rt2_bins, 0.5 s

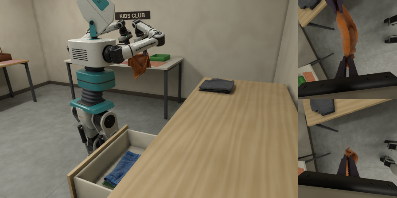R 506 -93 1155, 34 0 -94, -94 4 -34, 8. L 507 87 1155, 34 0 -94, -94 3 -34, 8. Base. Camera -860 -1237 1436, 72 59 -36, 63 -78 -3

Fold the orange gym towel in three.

0 128 128 128 128 128 128 243 128 128 128 128 128 128 242 142 128 124
